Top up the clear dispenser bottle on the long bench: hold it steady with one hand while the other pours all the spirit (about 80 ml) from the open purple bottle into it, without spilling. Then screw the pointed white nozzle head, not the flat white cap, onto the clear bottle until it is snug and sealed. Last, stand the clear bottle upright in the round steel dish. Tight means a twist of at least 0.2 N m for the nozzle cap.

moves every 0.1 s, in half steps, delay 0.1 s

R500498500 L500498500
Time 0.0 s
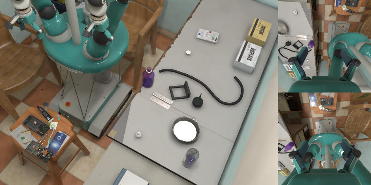C556 R389742498500600500413500549096e371709563 L470731479500600500413500549096e495709536

L502500500
L504502497500498502500
L511510490501494508500
L519520481500488514500
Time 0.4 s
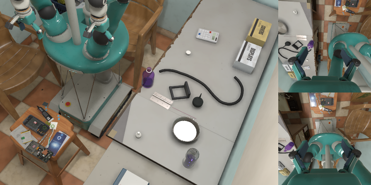C556 R389742498500600500413500549096e371709563 L472732478497600501412497548096e495709537

L532532471497482521500
L541542464496476527500
L546548457492472529500
L551552450486470528500
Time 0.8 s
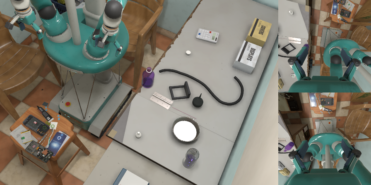C556 R389742498500600500413500549096e371709563 L480742470478597496407480532096e492707541

L555554448481468525500
L559556445477466524500
L560558443473466522500
L564560442470466518500
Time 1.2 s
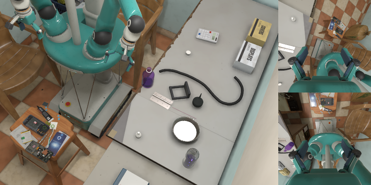C556 R389742498500600500413500549096e371709563 L491753459464590477407466515096e488706540

L564560442472464514500
L564558442471464510500
L566558442473464506500
L568560442474464504500
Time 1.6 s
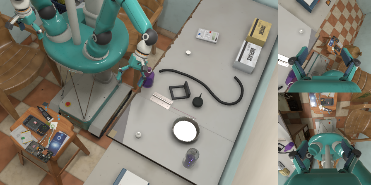C556 R389742498500600500413500549096e371709563 L505767446464578449410457498096e487706536

L566560442476464499500
L567560444479464497500
L567560446485464494500
L569562446488464490500
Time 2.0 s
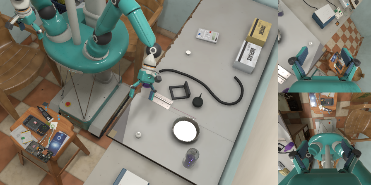C556 R389742498500600500413500549096e371709563 L520780433481568429412455481096e492709528

L567562446492466487500
L565562446498468486500
L565562446504470483500
L565564446507470479500
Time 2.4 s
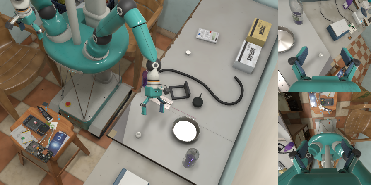C556 R389742498500600500413500549096e371709563 L538797420509567426416465458096e501717514

L563564446509472477500
L563562444511474476500
L564558442510474474500
L566554440508474473500
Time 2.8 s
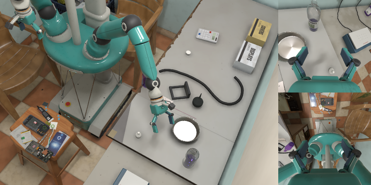C556 R389742498500600500413500549096e371709563 L553812409536568436423483439096e507730498

L560550441508474475500
L551548448507472479500
L537538462504476485500
L523524475501484490500
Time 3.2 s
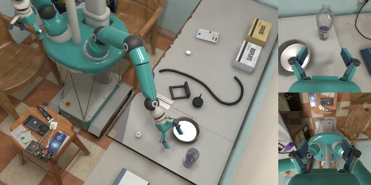C556 R389743498500600500413500549096e371709563 L565823399557564449435498424096e508746484

L510510484499492494500
L501502492500498498500
hold
hold
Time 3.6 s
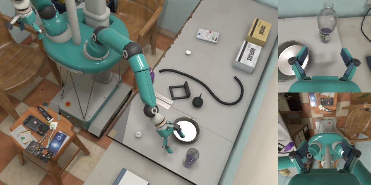C556 R389742498500600500413500549096e371709563 L566825397561563452438500422096e508750482

hold
hold
L498496498
L500494498
hold
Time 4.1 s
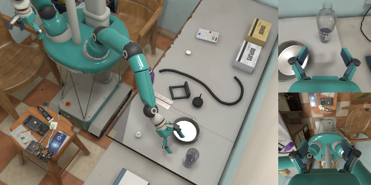C556 R389742498500600500413500549096e371709563 L566825396561563452438500422096e508750481

hold
hold
L504498497498500498500
L511498492495500495500
L524500482492498487500
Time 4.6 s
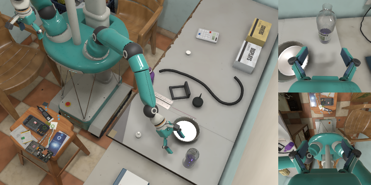C556 R389742498500600500413500549096e371709563 L567825396561562451438500422096e508751481

L536500473487498482500
L545498463483498478500
L551496458480498475500
L549498459482500476500
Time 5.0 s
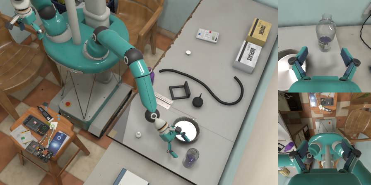C556 R389742498500600500413500549096e371709563 L575825389570547446439500421096e510763476

L543500463485500482500
L533500475
L520500485495500497500
L511496492
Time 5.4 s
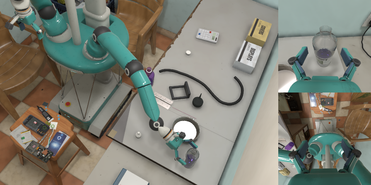C556 R389742498500600500413500549096e371709563 L583826382574535443439500421096e511776474

L506498497
hold
hold
L500496500500500500460
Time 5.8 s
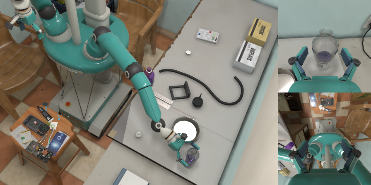C556 R389742498500600500413500549096e371709563 L584826381574534443439500421096e511778474

L500496500500500500460
L500498500500500500460
L500498500
L500498500500500500460
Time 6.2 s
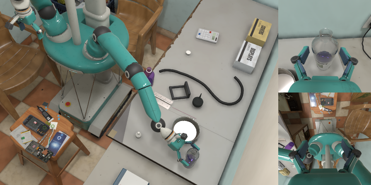C556 R389742498500600500413500549096e371709563 L584826381575534443439500421078e511778473

L500498500500500500469
hold
hold
hold
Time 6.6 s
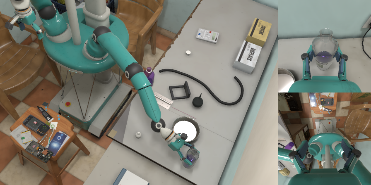C556 R389742498500600500413500549096e371709563 L584826381575534443439500421059e511778473

hold
hold
hold
L500498502
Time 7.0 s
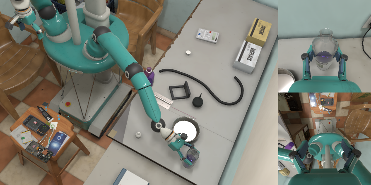C556 R389742498500600500413500549096e371709563 L584826381575534443439500421059e511778473

hold
hold
L500492502
L500484502
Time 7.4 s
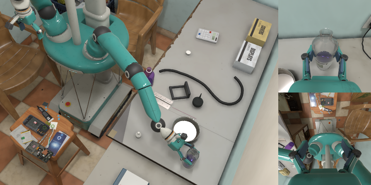C556 R389742498500600500413500549096e371709563 L584826381575534443439500421059e511778473

L494472501500502498500
L484466502500506498500
L470468504500510500500
L454474507500514500500
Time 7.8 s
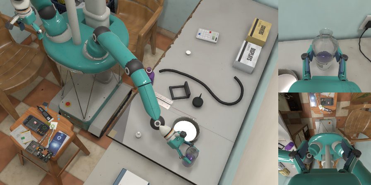C556 R389742498500600500413500549096e371709563 L581820382572534439436500423059e510769475

L438482507500520500500
L424486507500526500500
L410488509500528500500
L402486510500530502500
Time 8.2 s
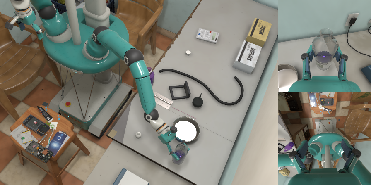C556 R389742498500600500413500549096e371709563 L564817384560533427423501436059e509754480

L399486513500532502500
L395486513500532500500
L393486513500532500500
L395486515500532500500
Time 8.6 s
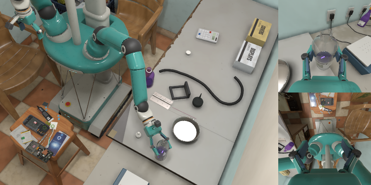C556 R389742498500600500413500549096e371709563 L544815387544534417411500454059e506745484

R500504498496498503500 L395488517500532500500
R499510494491494507500 L393490517500532500500
R500522484484488514500 L394490519500532500500
R498536474479484519500 L396492521500532500500
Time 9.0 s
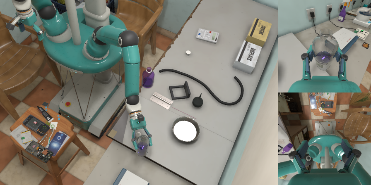C556 R389746496494600494411498545096e371708565 L517812392520534408402500479059e501735489

R497544468473476524500 L394496521500532500500
R497548466469468527500 L394496521500532500500
R497550464469464527500 L396494523500532500500
R499550464471460524500 L397496527500532500500
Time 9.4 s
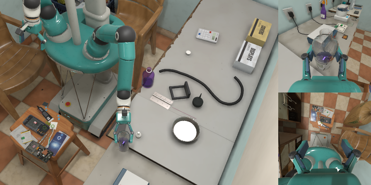C556 R388756489480594474405488529096e371707570 L497812396500534406400500500059e499732490

R499552462473458522500 L395496527500532500500
R498554460475456520500 L395494529500532500500
R498554460476454518500 L397496531500532500500
R500556460478450513500 L397496531498532500500
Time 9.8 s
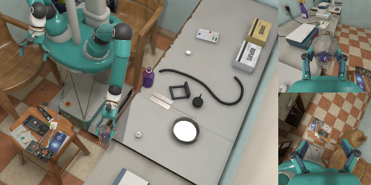C556 R388768480478583449403475500096e369706573 L473811403478535409403500524059e495729491

R504560459481450509500 L398494533498532500500
R504564457484450502500 L398496537500534500500
R504568459487454492500 L401496539500534500500
R506570461490460483500 L401494539500536500500
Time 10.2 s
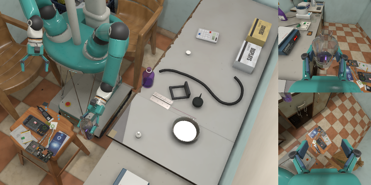C556 R388784470501574433411469465096e364708568 L448811413454535418413500549059e490727491

R506570461492470471500 L399494541500536500500
R504568459494478460500 L401496543500536500500
R502564457494480456500 L402496547498538500500
R499560454490478457500 L404496548498542500500
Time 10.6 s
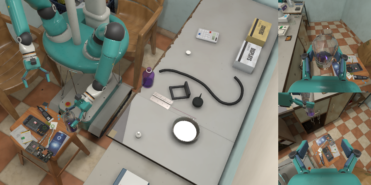C556 R390800461533566432415490449096e357716554 L426810423433534434430500571059e485727489

R500560456484472462500 L406494550500542500500
R500558458479468467500 L412494549500542500500
R499552466478468473500 L426494545500538500500
R498546474479470479500 L443496537500532500500
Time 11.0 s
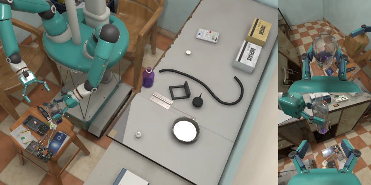C556 R390812452560547435426501433096e349729540 L408810433417535455452500588059e481727487

R498532484484480486500 L465496523498522500500
R497518494489488492500 L482496513500512500500
R500506498
L498496502
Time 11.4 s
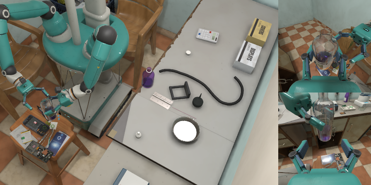C556 R390819449572534440436500423096e343744531 L401810438412535468465499594059e478728485

hold
hold
hold
hold
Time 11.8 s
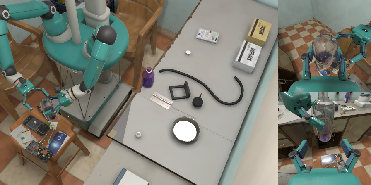C556 R390819449572534440436500423096e343744531 L401810438412535467465499594059e478728485

R500496502
R500494502 L502496502
hold
hold
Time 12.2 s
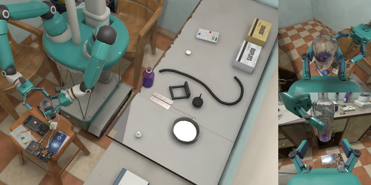C556 R390818449572534440436500423096e343743531 L402810438412535467465499594059e478728485

hold
R508498497
R517500490
R529504478
